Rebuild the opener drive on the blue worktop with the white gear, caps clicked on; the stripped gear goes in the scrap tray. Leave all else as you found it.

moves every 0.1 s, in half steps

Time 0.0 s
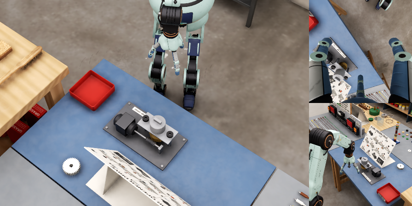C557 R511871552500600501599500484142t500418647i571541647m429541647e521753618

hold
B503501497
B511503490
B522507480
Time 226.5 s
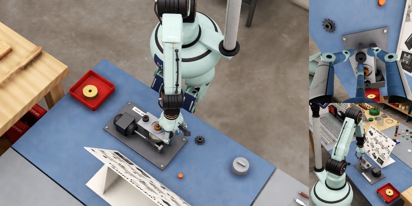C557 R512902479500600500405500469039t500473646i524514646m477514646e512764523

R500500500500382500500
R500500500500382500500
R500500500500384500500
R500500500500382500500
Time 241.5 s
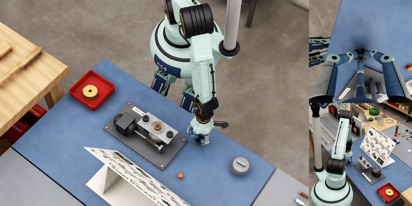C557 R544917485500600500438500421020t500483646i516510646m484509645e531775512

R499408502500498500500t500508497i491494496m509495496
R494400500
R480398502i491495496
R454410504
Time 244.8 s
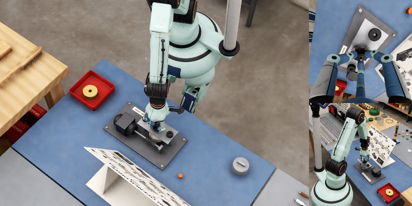C557 R499899489500600500439500420023t500482646i517511646m483511646e506760530

Rt500493500i505503500m495503500
Rt500492500i506503500m494503500
Rt500495501m495502501
Ri505501501m496501501
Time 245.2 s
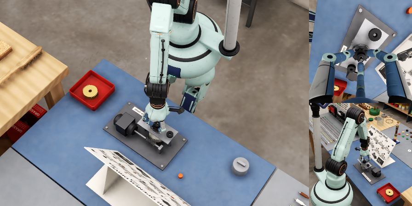C557 R499899489500600500439500420035t500475646i522514646m478513646e506760530

Ri500499501m500500501
R500498500i499499500
R500486500i498499500
R500470500
R506458489t500503499i497498499m503498499
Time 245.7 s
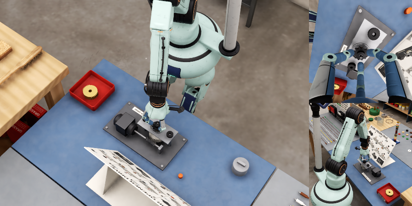C557 R499897488500600500439500420036t500474647i523513647m478513647e506758532

R517454470t500507498i492496497m508495497
R529464446t500503499i497499499m503498499
R540482425t500504499i495497498m506496498
R544498414t500498501i503502502m497502502
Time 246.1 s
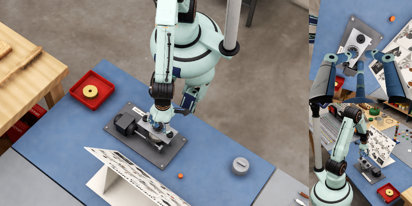C557 R505888478500600500439500420025t500479646i518510645m483510645e510758531

R547502410
R546502412i503502502
R546506414m498501500
R543520417
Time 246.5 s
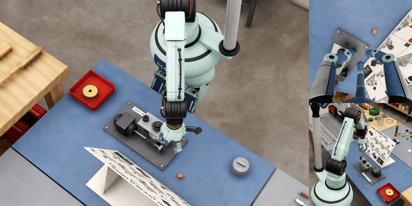C557 R515889459500600501439500420030t500477646i520512647m480512647e515766521

R541538423
R532560437
R521578456
R512588477
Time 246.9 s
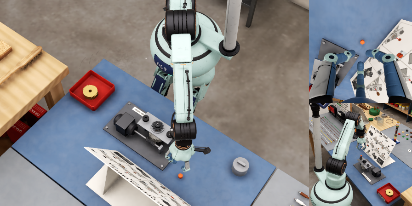C557 R521898446500600501439501420030t500477646i520512647m480512646e518780508

R505588491
R501576498
R497554501
R497530501
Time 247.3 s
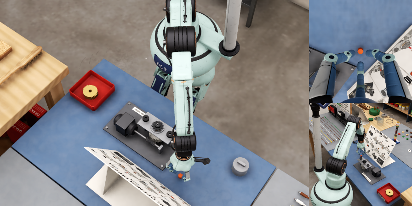C557 R522917444500600501439500420030t500477647i520512647m480512646e519790502

R500514500
R500504500
hold
hold
hold
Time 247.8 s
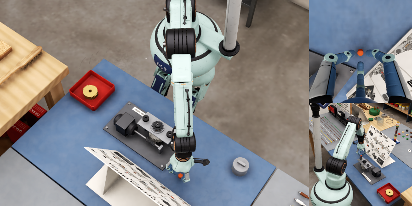C557 R522918444500600500439500420030t500477647i520512647m480512646e519791501

R500512500
R500524500
R500528500
R500522500
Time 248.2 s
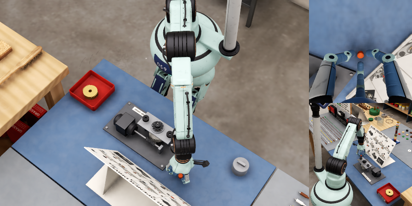C557 R522922443500600500439500420030t500477647i520512647m480512646e519794500

R500514500
hold
R500500500
Rt500505500i495497500m504498500
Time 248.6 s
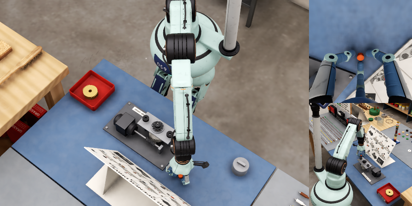C557 R522924444500600500439500420030t500477647i520512647m480512646e519795499

hold
Rt500505500m504498500
Rt500505500i495497500m504497500
Rt500504500m504497500
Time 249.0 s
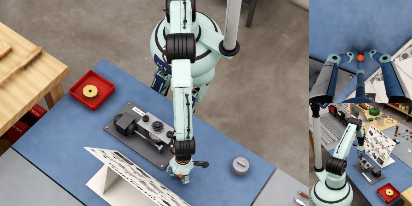C557 R522924444500600500439500420018t500484647i514509647m485509647e519795499

Rt500501500i499499500m500499500
Rt500504498i494497497m505497498
Rt500507496i490494494m509495495
Rt500510495i487493492m513493493
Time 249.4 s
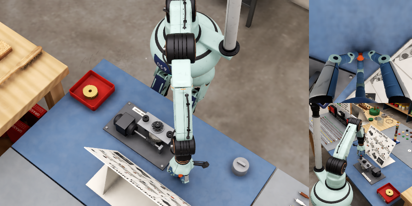C557 R522924444500600500439500420014t500486646i512507646m486508646e519795499

Ri489493494
hold
Rt500508497i490494495
hold
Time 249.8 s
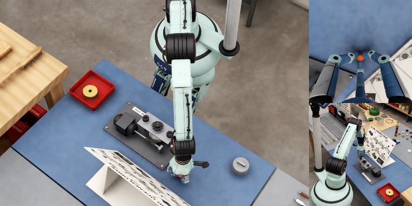C557 R522924444500600500439500420013t500486646i512506646m487508646e519795499

R500496500i489495494m511493494
R500480500
R500460500
R500434500
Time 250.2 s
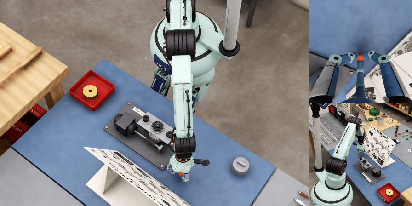C557 R522920444500600500439500420013t500486646i512507646m486507646e519792501

R500416500
R498408506
R494404513
R484410528
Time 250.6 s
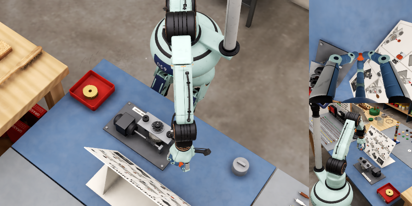C557 R521898446500600499439499420013t500486646i512507646m486507646e518779509

R475426549
R464448568
R458466581
R454484586
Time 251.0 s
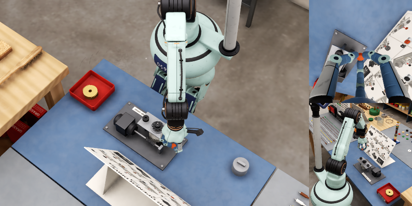C557 R513888461500600499439499420013t500486646i512507646m486507646e514765521

R453496590
R454502588
R454502588
R459502579
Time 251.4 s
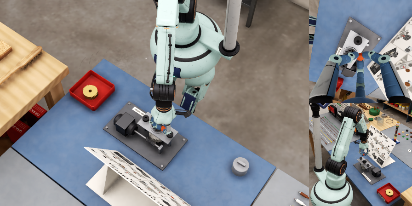C557 R505888478500600499439500420013t500486646i512507646m486507646e510757532

R465504566
R478512541
R489520520
R497518508
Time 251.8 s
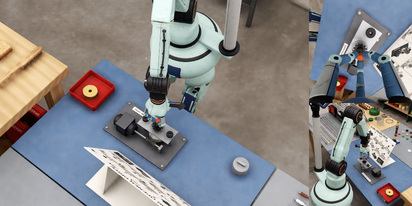C557 R500891488500600500439500420013t500486646i512507646m486507646e507755536

hold
hold
hold
R498506499
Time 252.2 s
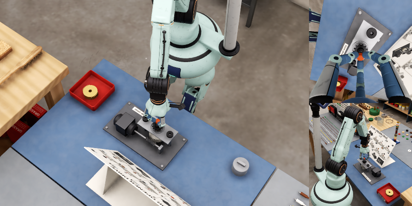C557 R500891488500600500440500420013t500486646i512507646m486507646e507756535

R498512499
R498514499
R500512500
R500508500t500508496i490495495m512494494
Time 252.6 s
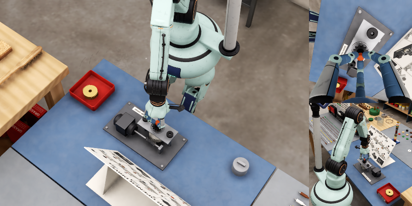C557 R499894488500600500439500420013t500486646i512507646m486507646e507757533

hold
R500500500
hold
Rt500510495i487494493m514492492
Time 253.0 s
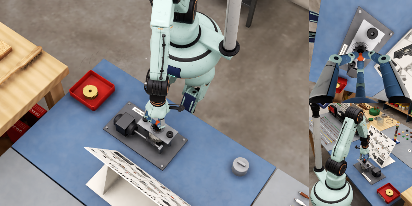C557 R499894488500600500440500420013t500486646i512507646m487508646e506757533

R500502500t500516491i479489487m522487486
R500504500t500522487i473486481m528484479
Rt500530478i464480467m537479465
R500502500t500531477i463480465m538478463
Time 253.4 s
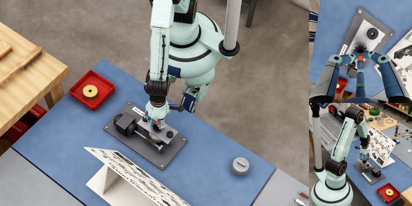C557 R500895488500600500440500420011t500488645i511506646m487508646e506758532

R500506500
R500512500i463480465
R498514499t500529479m538477462
R498516499
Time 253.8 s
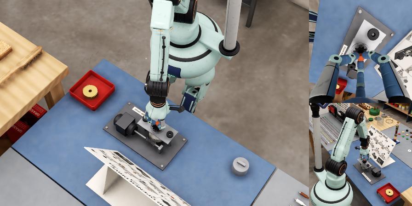C557 R500896488500600500440500420010t500489644i511506645m487508645e506758531

R498520499
R498522499m537478464
Ri463480464m537478465
R498520499
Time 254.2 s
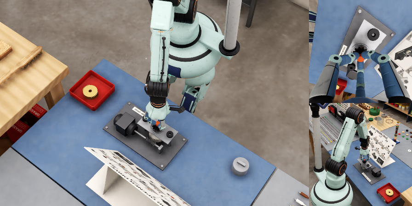C557 R500897488500600499439499420010t500488644i512504644m488507644e506759531

hold
hold
R498512499t500527481i465484470m534481471
R498504499t500525484i467485474m531482475
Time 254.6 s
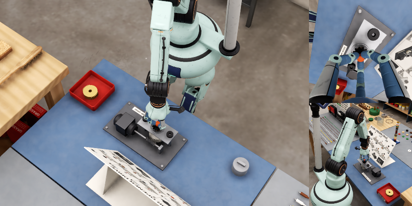C557 R500897488500600500439500420010t500488644i512503644m488508644e506759531

R498500499t500523485i469486476m530482477
R498496499t500522486i470487477m528482478
Rt500522487i470487478m527483480
Rt500521487i471486478m526483480
R500500500i471487479m525484481
Rt500521487i472487479
Rt500521488i472487480
R500498500m525484482
Rm524484482
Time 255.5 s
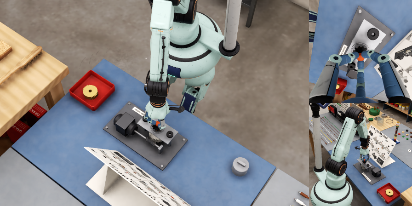C557 R499896488500600500439500420011t500487645i513504645m488508645e506758532

R500498500
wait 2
R500498500t500511494i485493491m513491492
Rt500500499i499500500m501500500
Rt500498500i502501500m498501500
Rt500496500i503502500m497502500
Rt500494500i506505500m494503500
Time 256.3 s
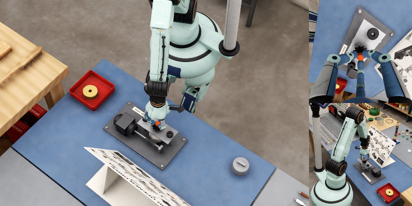C557 R500896488500600500439500420018t500483646i515505646m485509645e506758532

Rt500493500i506507500m493503500
Rt500495501i505506501m495502501
Rt500497501i502503501
R500492500
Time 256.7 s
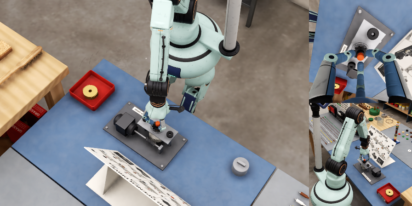C557 R500895488500600500439500420031t500477646i521511646m480512646e506758532

R500478500
R515470494t500487500i510507500m489506500
R541468484t500476500i520512500m480512500
R567476472m481511500
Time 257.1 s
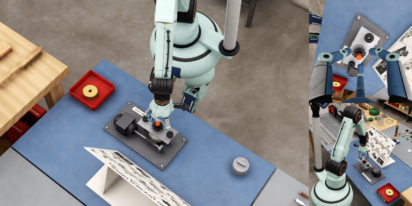C557 R505889486500600500439500420059t500461647i532518647m468519647e509756535

R586488464
R596498459
R597502457
R596502459
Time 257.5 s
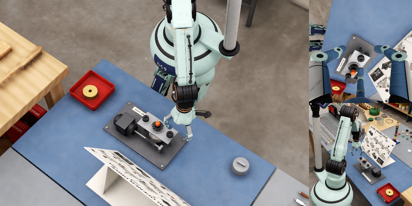C557 R525888477499600500439500420077t500453647i540523647m460523646e518757531

R596500459
R598500459
R598500459
R596500459
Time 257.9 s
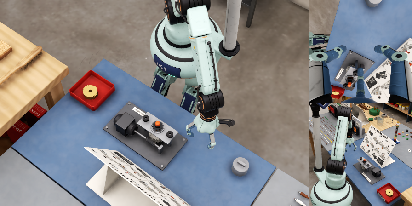C557 R546888468499600500439500420078t500453647i540523647m460524646e528762525

R596500459
R596502460
R596502460
R592512459
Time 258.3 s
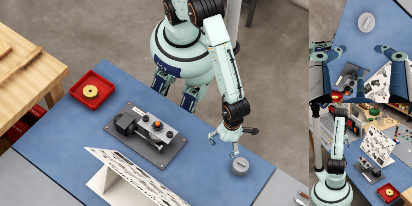C557 R567889458499600500439499420078t500453647i540523647m460524646e538769519

R589528460
R577548467
R554568478499500497500
R530570487
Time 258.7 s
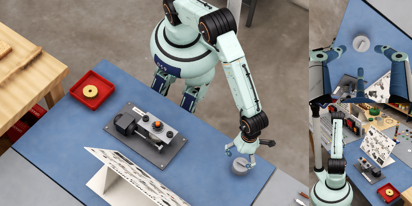C557 R581900452499600500439500420078t500453647i540523647m460524646e549781512

R513556494
R503534499
R498516499
hold
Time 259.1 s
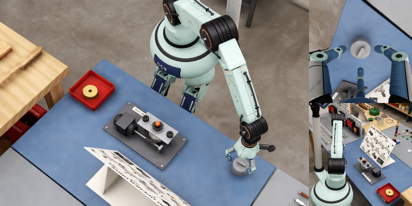C557 R582907452500600500439500420078t500453647i540523647m460524646e551787509

R500500500
hold
hold
R500518500
R498534499
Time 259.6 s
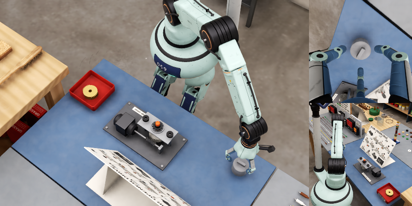C557 R582909452500600500439500420078t500453647i540523647m460524646e551787508

R498542499
R500544500t500506500i495497500m505497500
R500542500t500512500i490494500m510494500
R500536500t500512500i490494500m510494500
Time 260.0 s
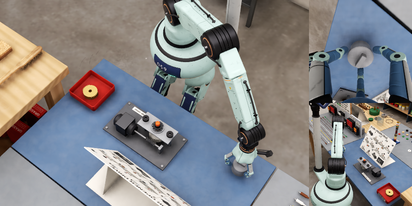C557 R582918452500600500439500420064t500460647i535520647m465520646e552793505

R500520500t500501500i498499500m501499500
Rt500509497i487492496m513492496
R498504499t500524491i470483486m530483486
Rt500537483i457475472m543475473
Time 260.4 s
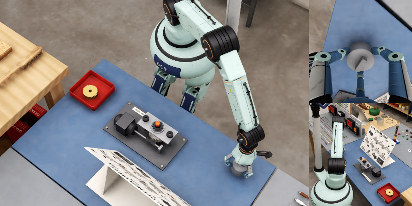C557 R582920452500600500439500420059t500463646i532518646m467519646e553795505

R500498500
R500480500i458477474m542476474
R500456500
R500430500
